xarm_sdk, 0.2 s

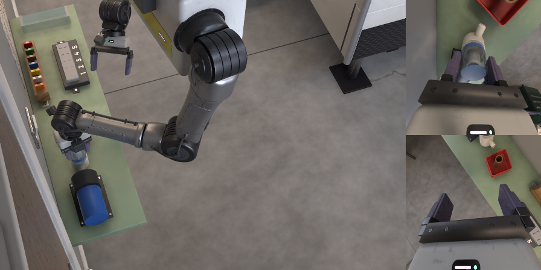R 152 -185 204, 42 55 -72, 79 -61 0, 94. L 350 -32 109, 0 1 -100, -100 -1 0, 49. Base. Camera 546 993 1803, -28 -44 -85, -87 50 2
right.set_servo_cartesian([151.6, -184.7, 204.1, 180.0, -43.9, 52.2])
right.set_gripper_position(850)
left.set_servo_cartesian([349.8, -32.3, 108.6, -179.8, 0.4, -89.4])
left.set_gripper_position(441)
base.move(0.0, 0.0, 0.0)

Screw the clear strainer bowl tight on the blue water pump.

right.set_servo_cartesian([151.1, -185.2, 204.1, 180.0, -43.8, 52.2])
left.set_servo_cartesian([348.3, -33.8, 107.6, -180.0, -0.3, -105.1])
left.set_gripper_position(352)
base.move(0.1, 0.0, 0.0)
